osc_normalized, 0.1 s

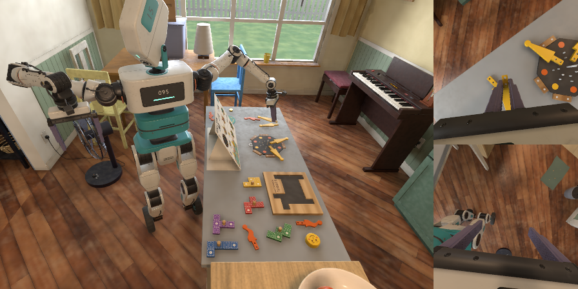R 240 -370 320, 0 0 -100, 0 -100 0, 128. L 96 753 74, 20 17 -96, 62 -79 -1, 16. Base. Camera 1130 -217 917, -70 36 -62, 43 90 3

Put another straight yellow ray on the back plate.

[0.000, 0.000, 0.000, 0.000, 0.000, 0.000, -1.00, 0.096, -0.141, -0.001, 0.002, -0.002, -0.174, 1.00, 0.000, 0.000, 0.000]
